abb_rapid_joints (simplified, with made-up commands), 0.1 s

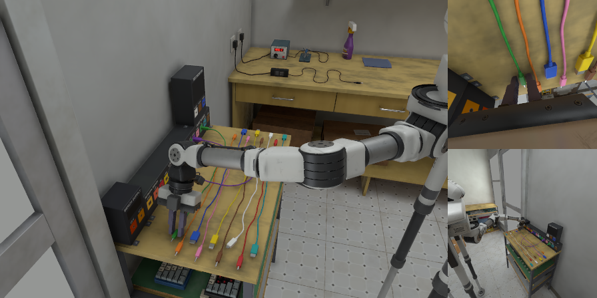R joints -50 96 108 69 -80 -82 -107, 849 272 15, 3 39 -92, -100 7 0, 17. Torso joints 591. Base. Camera 525 847 721, 25 -79 -56, -96 -29 -2
MoveAbsJ [-49.8,96.5,108.0,69.1,-80.0,-81.8,-107.1], v10, fine, tool0;
g_MoveTo 17.5;
Set_torso [590.8];
Set_base [0.0,0.0,0.0];

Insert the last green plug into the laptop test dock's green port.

MoveAbsJ [-49.8,96.4,108.0,69.1,-80.0,-81.7,-107.1], v10, fine, tool0;
g_MoveTo 0.0;
